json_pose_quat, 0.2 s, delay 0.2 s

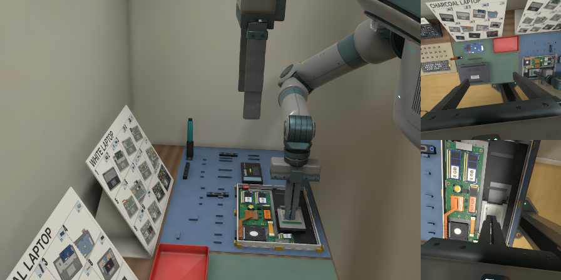R 310 -215 43, 0 1 -100, -100 5 0, 4. L 486 193 513, 0 0 -100, 0 -100 0, 128. Base. Camera 550 908 736, -1 -92 -39, -100 -1 3
{"right": {"position": [0.310, -0.215, 0.043], "rotation": [0.001, -0.690, 0.724, 0.003], "gripper": 0.004}, "left": {"position": [0.486, 0.193, 0.513], "rotation": [0.000, 1.000, 0.001, -0.001], "gripper": 0.128}, "base": [0.000, 0.000, 0.000]}

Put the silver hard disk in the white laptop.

{"right": {"position": [0.310, -0.216, 0.034], "gripper": 0.000}}
